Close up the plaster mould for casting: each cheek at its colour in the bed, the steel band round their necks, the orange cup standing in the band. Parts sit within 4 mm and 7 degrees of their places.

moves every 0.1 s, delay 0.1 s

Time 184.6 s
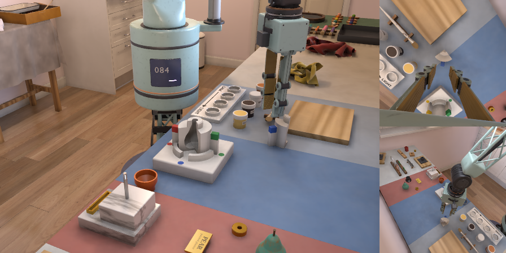C527 R561610489500600499528499404044e532424543

R500508500
R500516500
R500525500
R500528500
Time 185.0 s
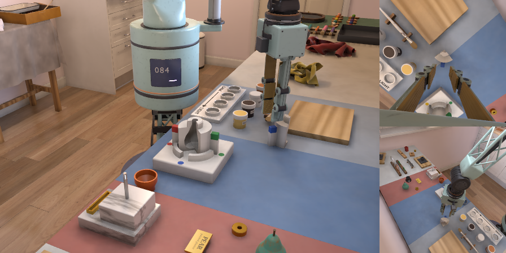C527 R561616489500600500528500404044e533428539

R501527500
R501523500500500499500
R500515501
R499510500
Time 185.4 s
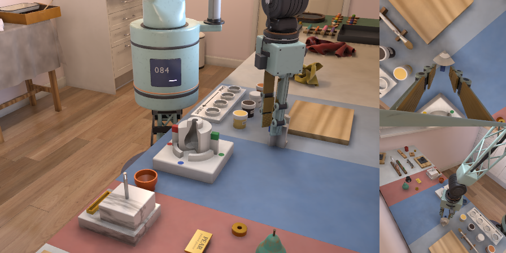C527 R561626489501600500528500404044e536434533

R500505500
hold
hold
R500499500500500500460
R500500500500500500460
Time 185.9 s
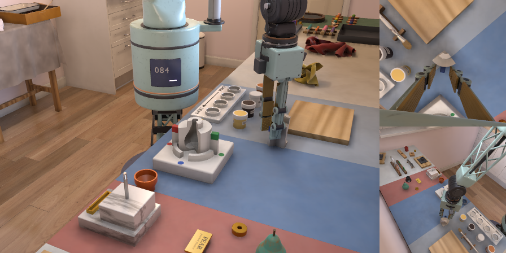C527 R561627489501600500528500404044e536435533

R500500500500500500460
hold
R500500500500500500466
hold
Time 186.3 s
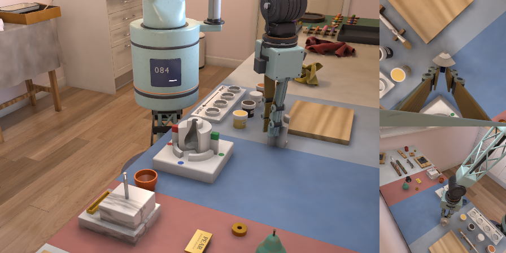C527 R561627489501600500528500404014e536435533

hold
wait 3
R500495500
R500488500
R498479498500499500500
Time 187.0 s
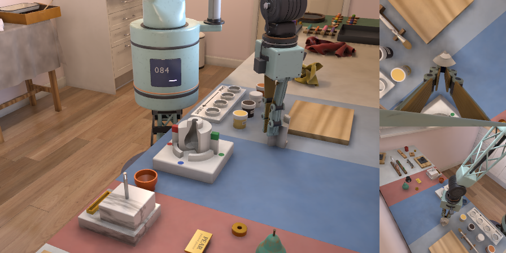C527 R561626489501600500528500404013e536434534

R496473494500498500500
R488468482500495500500
R480468469501491500500
R472477457501489500500
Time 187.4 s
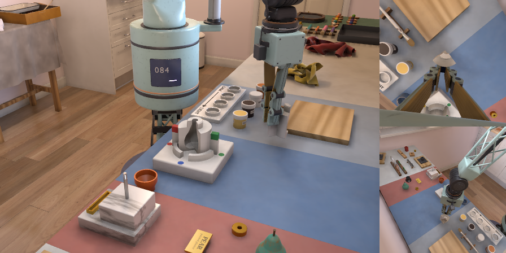C527 R558614484501600499533499406013e528427537

R468488451500488500500
R467496448499487501500
R466499447498486501500
R466501447497486501500
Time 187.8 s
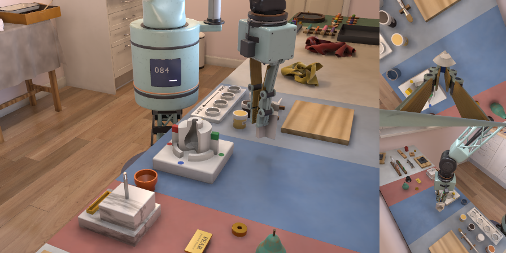C527 R544609463501600502551501414013e517431528

R465501448497487500500
R464500449498487500500
R461501452498486501500
R456501457498486501500
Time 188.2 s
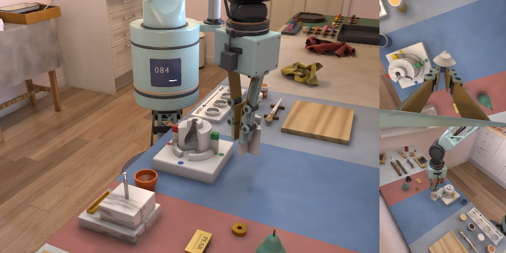C527 R529609441502600502567501426013e507440517

R450501467497487501500
R447500491497487500500
R448501515498487500500
R457499534498488501500
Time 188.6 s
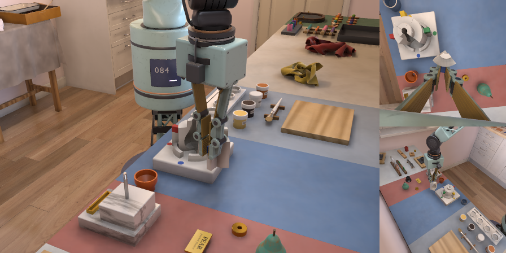C527 R508609432502600501581499441013e493440515

R469499542500491502500
R481500538501494502500
R489500526
R495501514
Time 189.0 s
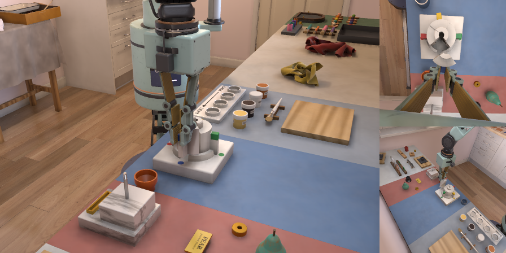C527 R496609447502600498587497451013e488431522

hold
hold
hold
R502500503
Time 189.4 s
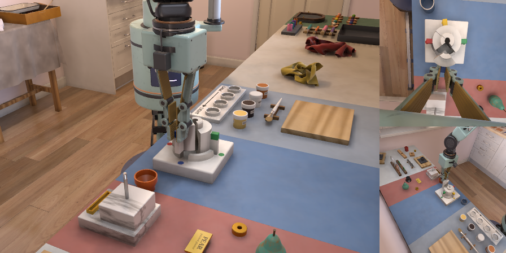C527 R495609449501600500587499451013e488431522

R504501506
R505503509501500500500
R505505510
R505507508
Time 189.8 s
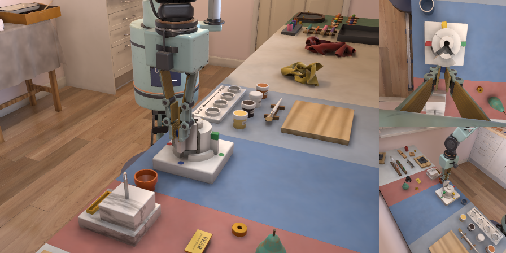C527 R496610451501600500587499451013e489431522

R504507507
R503508505
R502509503
R501510501
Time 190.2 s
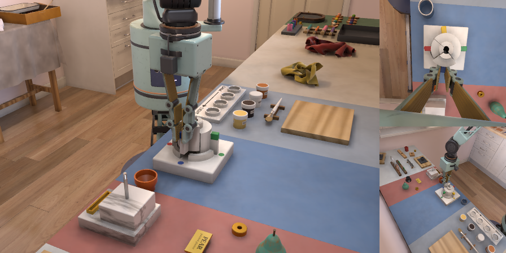C527 R498614455501600501587500451013e490432521

R500509501
R500507501
R500506501
hold
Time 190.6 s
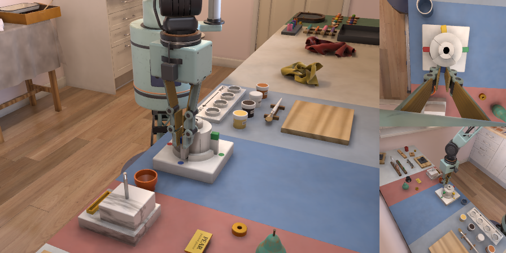C527 R498617455501600501587499451013e491434519

R500502500
hold
hold
R500500500500500500531
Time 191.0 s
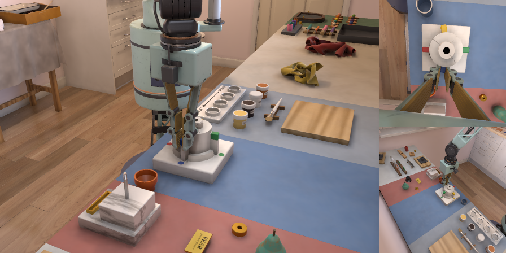C527 R498618455501600501587500451013e491435519

hold
hold
hold
hold
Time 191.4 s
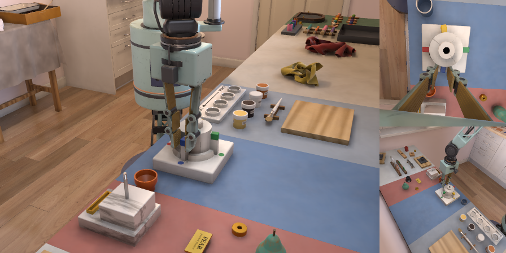C527 R498618455501600501587500451043e491435519

hold
R500498500
R500493500
R500485500
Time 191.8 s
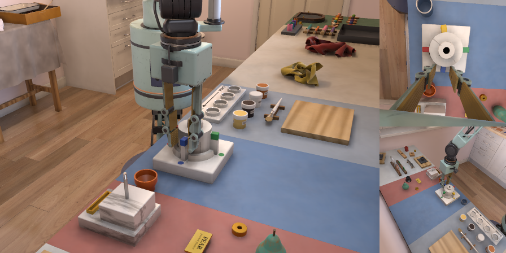C527 R498617455501600501587500451044e491434519

R500478500
R500474501500500500529
R500472501
R500473511502503496500
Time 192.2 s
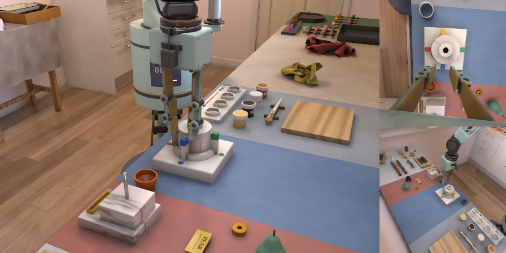C527 R498606455501600500587499451056e490427526

R499476526505509490500
R498484540509514484500
R499494545512517479500
R499502547513519476500
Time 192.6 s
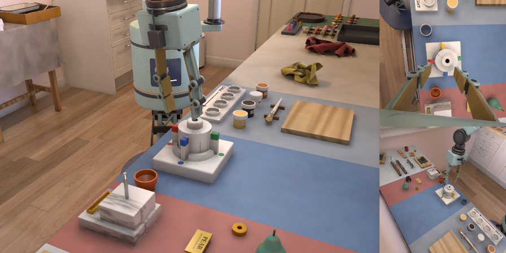C527 R498599470520598508576489436073e480421532

R499505548513521474500
R500506548513523473500
R499509546513526473500
R499511545513528473500
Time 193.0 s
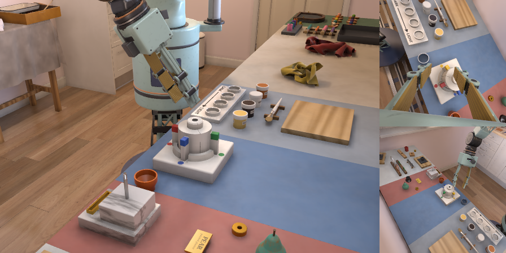C527 R498602490556582510544480413073e459425529

R499516543512530474500
R499521540512532476500
R499526534511531480500
R498530525510528486500
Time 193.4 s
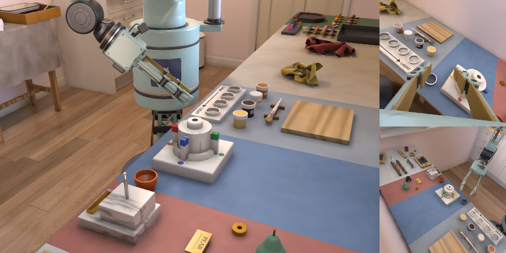C527 R498610506580559488494488401073e432442520

R499533518509523490500
R499531512507515494500
R499526506505508497500
R501515503
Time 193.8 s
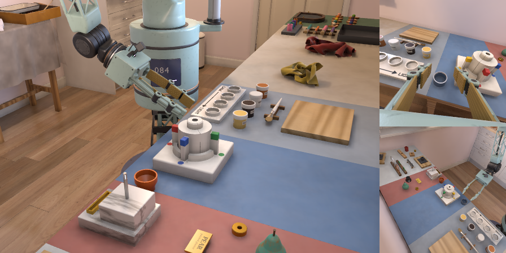C527 R497623512581552472469499405073e418464511

R500506501502500501500
hold
hold
R501504499
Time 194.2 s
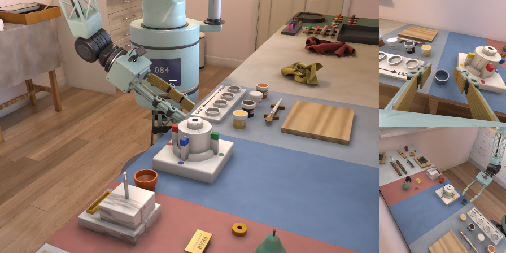C527 R497624512581553473468500405073e418465510

R503508498
R506514498
R507518498
R507518498
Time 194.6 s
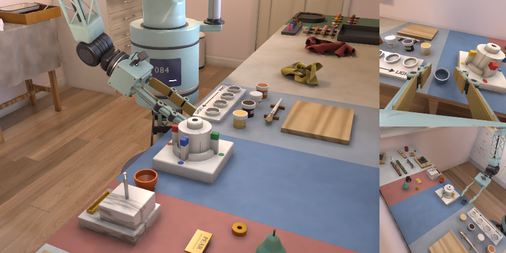C527 R499629511581553474469500405073e419470506

R505516498
R504511499
R502507499
R501503499
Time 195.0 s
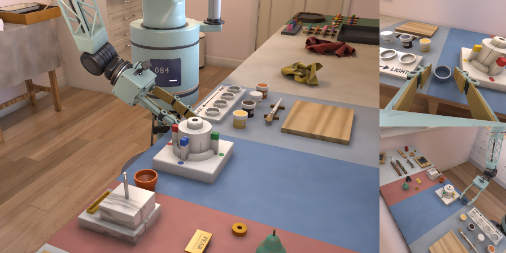C527 R501634511581553473469500405073e420476503

hold
hold
R500500500501500500460
R500500500501500500460
R500501499500500500460
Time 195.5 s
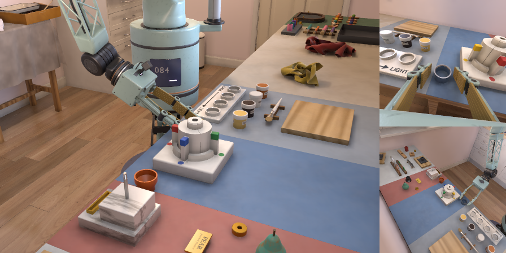C527 R501635510580553473468500405071e421476503

R501500499500500500460
R500500500500500500460
R500500500500500500490
R500500500500500500490
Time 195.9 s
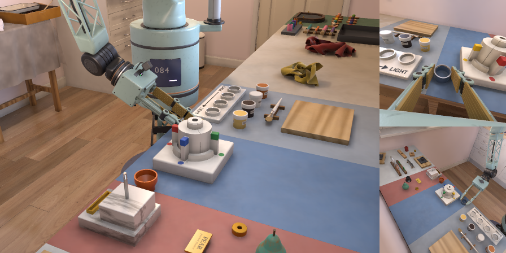C527 R501635510580553473468500405053e421476502

R500500500500500500490
hold
hold
hold
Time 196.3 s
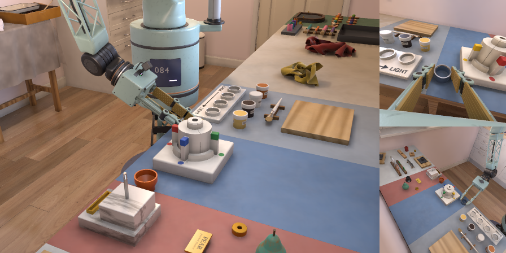C527 R501635510580553473468500405053e421477502

hold
R500495500
R500488500
R500478499500501500500
R500470495500502500500
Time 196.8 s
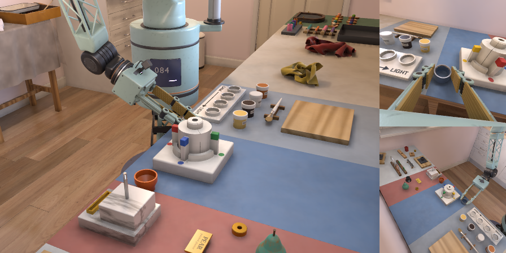C527 R501632510580553473468500405053e422471505

R501460486500505499500
R502453475500507499500
R503451465499509499500
R503454458499510499500
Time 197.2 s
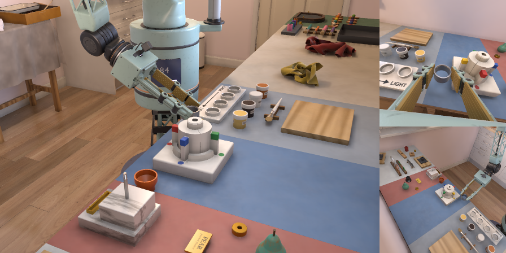C527 R501617504578554468462501408053e428455512

R503459452499510499500
R503464448498511499500
R503475448498510499500
R503487450498508499500
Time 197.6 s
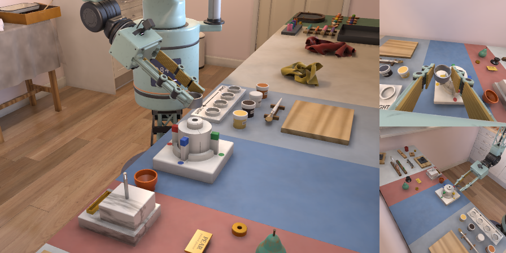C527 R503597482572554457449501414053e445433524

R502503465498505499500
R501514484
R499514496
hold
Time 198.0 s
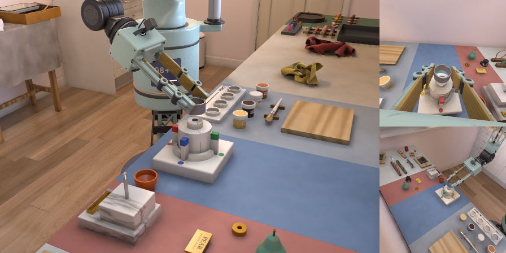C527 R504599470570553453444500417053e447437520

hold
hold
hold
hold
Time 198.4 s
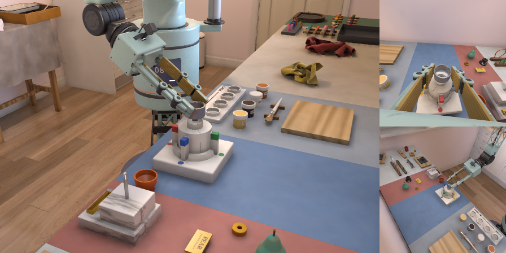C527 R504600470570553452444500417053e447437520

R500502500
R500504500
R500507500
R500508501
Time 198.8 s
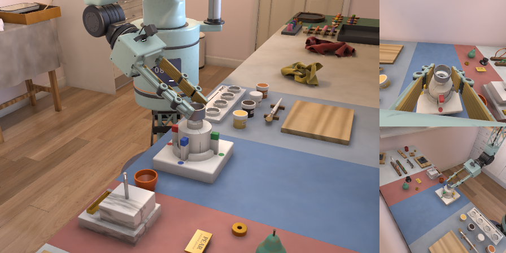C527 R504601470570553452444500417053e447439518

R500509501
R500510500
R500510500
R500509500
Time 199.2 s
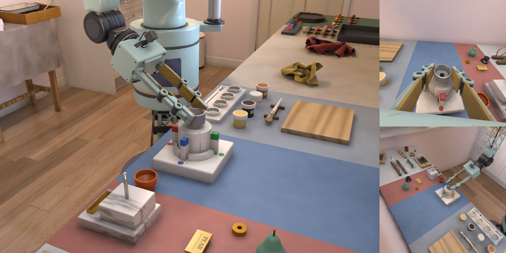C527 R504606470570553452444500417053e446443515

R499506500
R499504500
R500503500
hold
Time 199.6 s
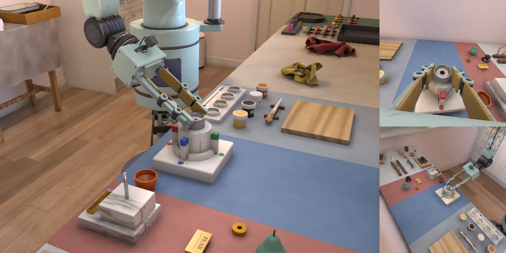C527 R504608470570553452444500417053e445445514

hold
R500501500501500501520
hold
R500501500500500500500
hold
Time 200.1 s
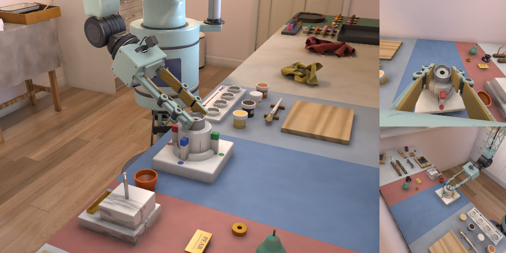C527 R504608470570554453444500417061e446445514

hold
hold
R500499500
R500495501
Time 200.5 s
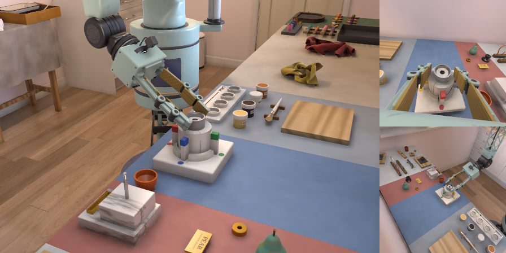C527 R504608470570553452444500417073e446445514

R499491501
R497484502
R496479501500501500503
R492475498499503500500
